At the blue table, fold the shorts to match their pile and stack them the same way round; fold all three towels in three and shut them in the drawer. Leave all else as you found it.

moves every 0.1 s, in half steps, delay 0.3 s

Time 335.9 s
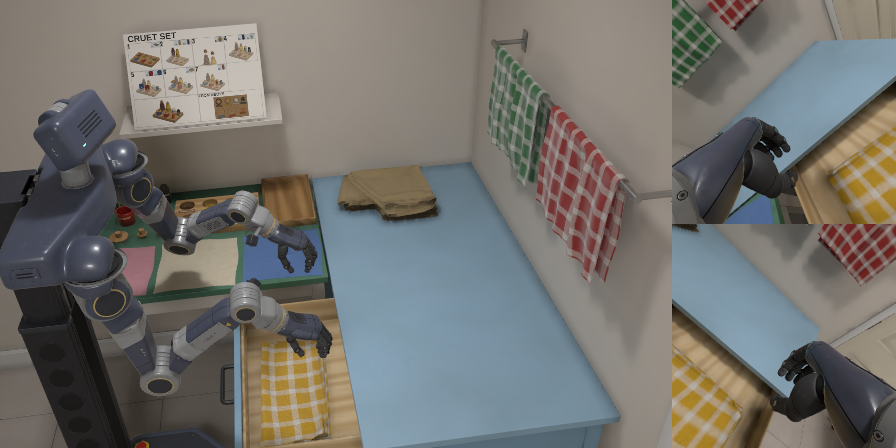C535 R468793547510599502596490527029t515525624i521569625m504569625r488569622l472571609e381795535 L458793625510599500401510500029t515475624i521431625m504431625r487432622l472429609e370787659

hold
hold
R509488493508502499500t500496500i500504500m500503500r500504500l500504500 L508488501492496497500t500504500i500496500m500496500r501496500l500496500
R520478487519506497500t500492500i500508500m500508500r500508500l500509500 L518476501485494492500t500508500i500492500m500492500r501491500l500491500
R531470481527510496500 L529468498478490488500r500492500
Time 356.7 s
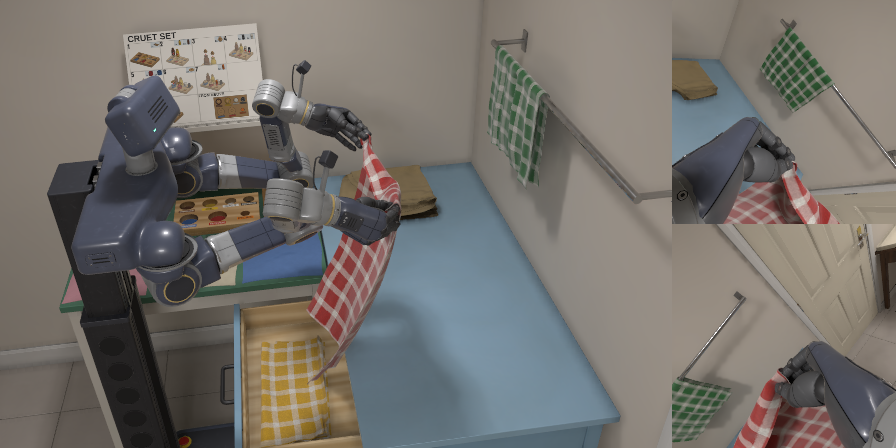C535 R516688535553531579573531439000t515544624i521553626m504550624r488547622l473549609e465716568 L505688613573531439447469421000t515456624i522450626m505452626r487453621l472451609e458735653

hold
hold
hold
hold
hold
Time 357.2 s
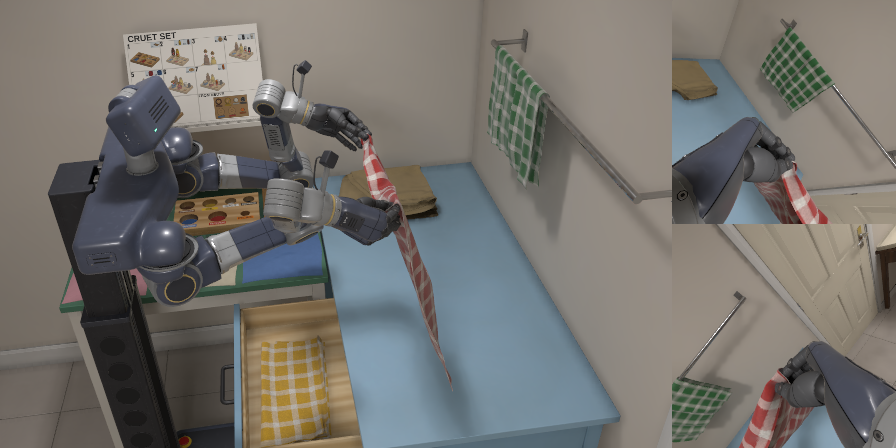C535 R516688535553531579573531439000t515544624i521553626m504550624r488547622l473549609e465716568 L505688613573531439447469421000t515456624i522450626m505452626r487453621l472451609e458734653

hold
hold
hold
hold
hold
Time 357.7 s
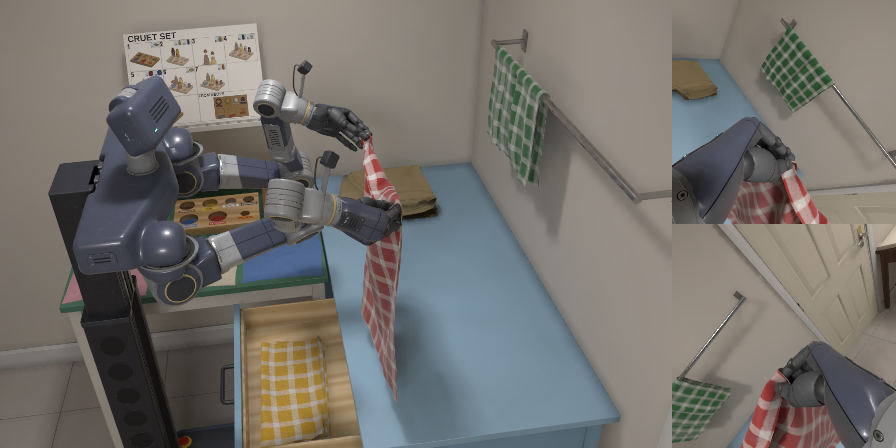C535 R516688536553531579573531439000t515544624i521553626m504550624r488547622l473549609e465716568 L505688613573531439447469421000t515456624i522450626m505452626r487453621l472451609e458734653

hold
hold
hold
hold
hold
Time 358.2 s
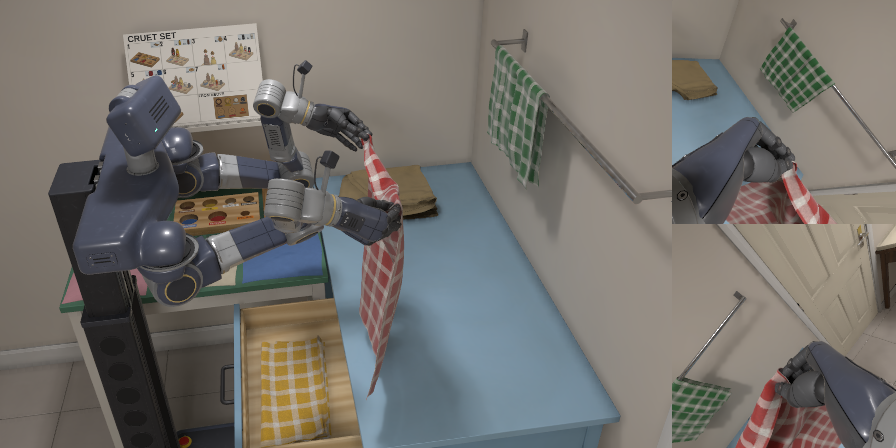C535 R516688536553531579573531439000t515544624i521553626m504550624r488547622l473549609e465716568 L505688613573531439447469421000t515456624i522450626m505452626r487453621l472451609e458734653

hold
hold
hold
hold
hold
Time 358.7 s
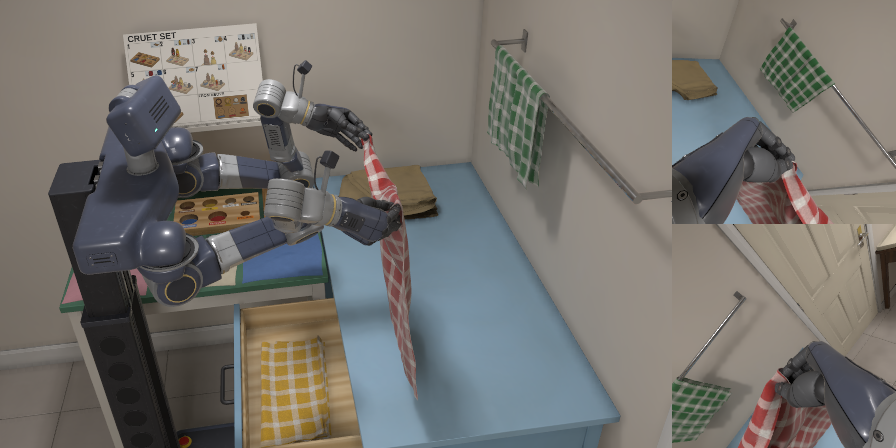C535 R516688536553531579573531439000t515544624i521553626m504550624r488547622l473549609e465716568 L505688613573531439447469421000t515456624i522450626m505452626r487453621l472451609e458734653

hold
hold
hold
hold
hold
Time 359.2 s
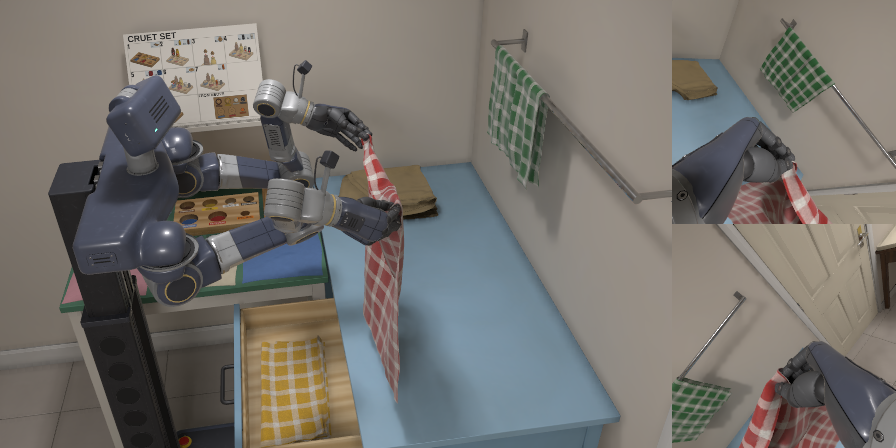C535 R516688536553531579573531439000t515544624i521553626m504550624r488547622l473549609e465716568 L505688613573531439447469421000t515456624i522450626m505452626r487453621l472451609e458734653

hold
hold
hold
hold
hold
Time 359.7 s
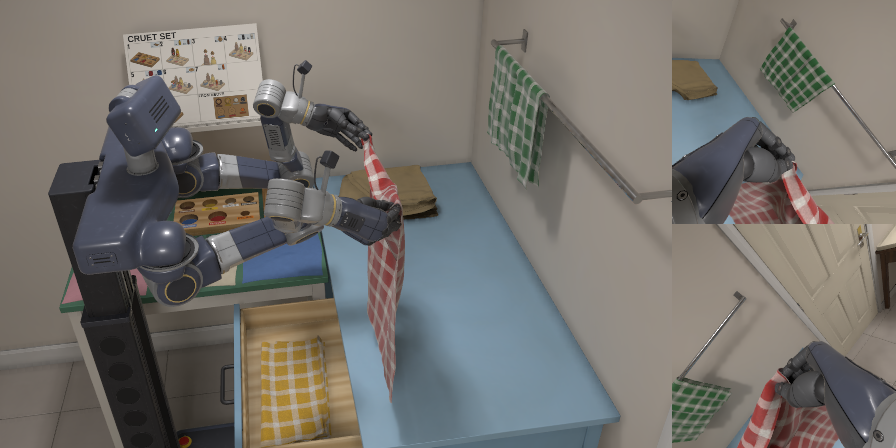C535 R516688536553531579573531439000t515544624i521553626m504550624r488547622l473549609e465716568 L505688613573531439447469421000t515456624i522450626m505452626r487453621l472451609e458734653

hold
hold
hold
hold
hold
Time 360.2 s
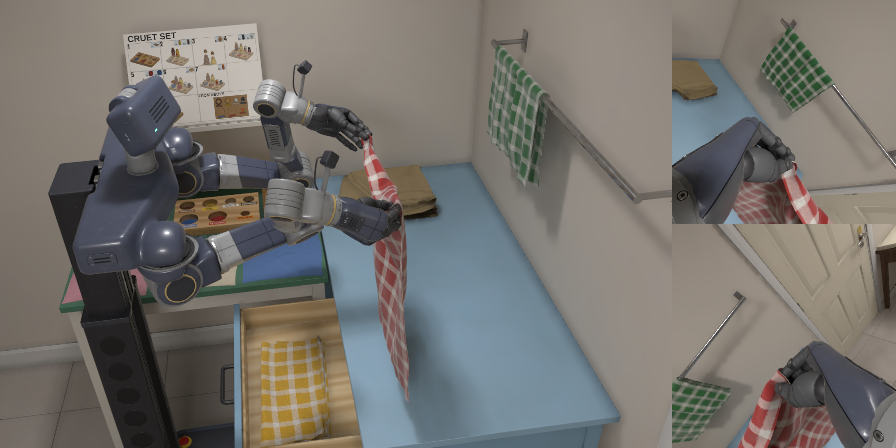C535 R516688536553531579573531439000t515544624i521553626m504550624r488547622l473549609e465716568 L505688613573531439447469421000t515456624i522450626m505452626r487453621l472451609e458734653

hold
hold
hold
hold
hold
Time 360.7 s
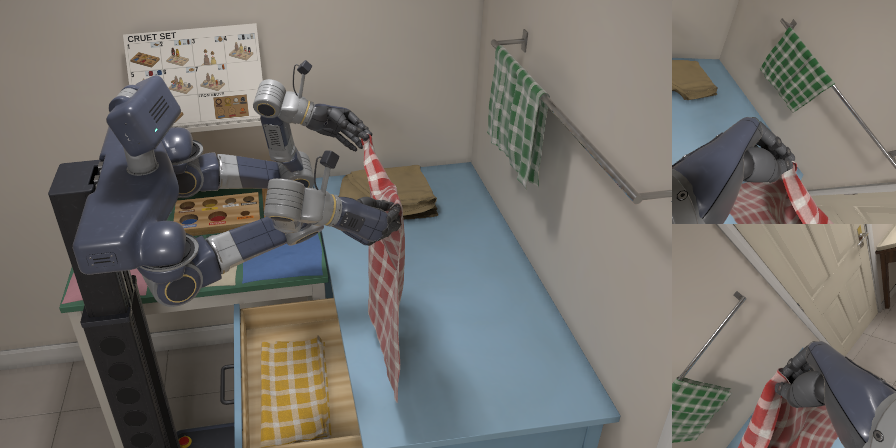C535 R516688536553531579573531439000t515544624i521553626m504550624r488547622l473549609e465716568 L505688613573531439447469421000t515456624i522450626m505452626r487453621l472451609e458734653

hold
hold
hold
hold
hold
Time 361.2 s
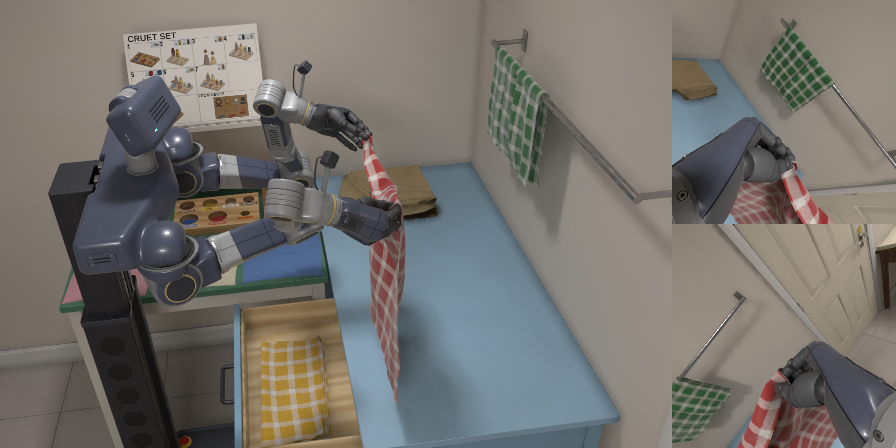C535 R516688536553531579573531439000t515544624i521553626m504550624r488547622l473549609e465716568 L505688613573531439447469421000t515456624i522450626m505452626r487453621l472451609e458734653

hold
hold
hold
hold
hold
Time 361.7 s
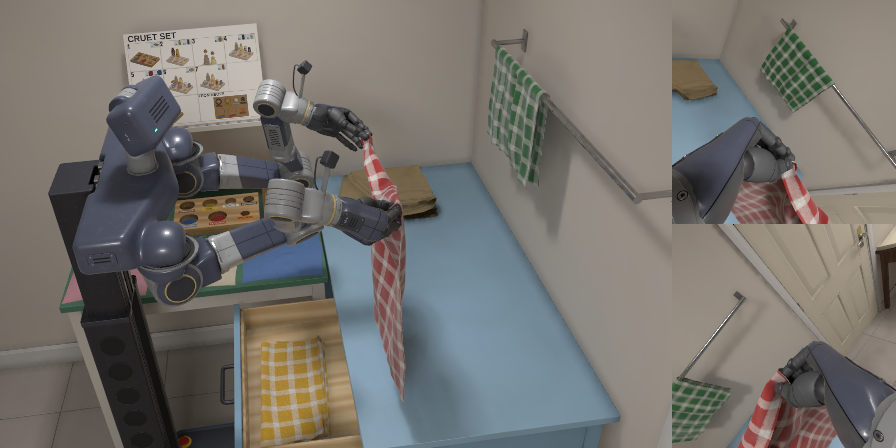C535 R516688536553531579573531439000t515544624i521553626m504550624r488547622l473549609e465716568 L505688613573531439447469421000t515456624i522450626m505452626r487453621l472451609e458734653

hold
hold
hold
hold
R510500504e492496513 L510500504
